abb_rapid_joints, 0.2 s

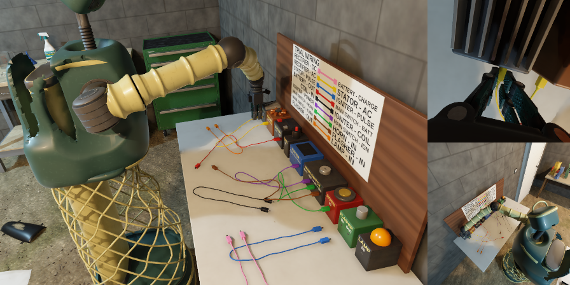R joints 104 -14 50 68 -57 -58 65, 752 299 58, 0 0 -100, 2 -100 0, 13. Torso joints 704. Base. Camera 355 -1246 850, 8 86 -51, 99 -14 -9
MoveAbsJ [103.7,-13.5,50.1,68.0,-56.6,-58.0,65.3], vmax, fine, tool0;
g_MoveTo 12.9;
Set_torso [704.4];
Set_base [0.0,0.0,0.0];

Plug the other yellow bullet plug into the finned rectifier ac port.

MoveAbsJ [103.3,-13.7,50.0,66.6,-56.4,-58.4,64.4], vmax, fine, tool0;
g_MoveTo 0.0;
